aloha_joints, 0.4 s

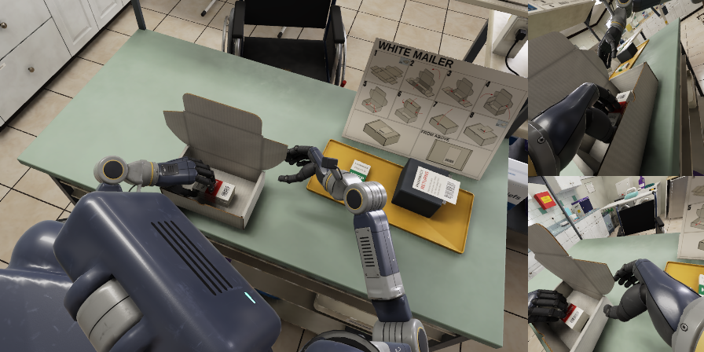R joints 38 46 -61 94 69 -56 40, 528 7 977, -16 80 -58, 98 19 0, 52, tips 15 13 124, 21 80 126, 4 80 125, -12 81 122, -28 83 109. L joints 76 14 -50 109 72 -91 -59, 423 199 897, 26 -35 -90, -53 73 -44, 34, tips 15 -23 124, 21 -71 125, 4 -72 125, -13 -71 122, -27 -73 109. Torso joints 549. Base. Camera 11 -109 1753, 51 17 -84, 37 -93 4
[1.332, 0.252, -0.873, 1.905, 1.257, -1.582, -1.030, 0.35, 0.015, -0.023, 0.124, 0.021, -0.071, 0.125, 0.004, -0.072, 0.125, -0.013, -0.071, 0.122, -0.027, -0.073, 0.109, 0.659, 0.798, -1.064, 1.642, 1.209, -0.976, 0.696, 0.54, 0.015, 0.013, 0.124, 0.021, 0.080, 0.126, 0.004, 0.080, 0.125, -0.012, 0.081, 0.122, -0.028, 0.083, 0.109, 0.549, 0.000, 0.000, 0.000]

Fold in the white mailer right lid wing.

[1.330, 0.249, -0.878, 1.896, 1.239, -1.584, -1.030, 0.34, 0.015, -0.022, 0.124, 0.021, -0.071, 0.125, 0.004, -0.068, 0.127, -0.013, -0.071, 0.122, -0.027, -0.073, 0.109, 0.749, 0.612, -1.199, 1.963, 0.822, -1.017, 1.012, 0.54, 0.015, 0.013, 0.125, 0.021, 0.080, 0.126, 0.004, 0.080, 0.125, -0.012, 0.081, 0.122, -0.028, 0.083, 0.109, 0.548, 0.000, 0.000, 0.000]
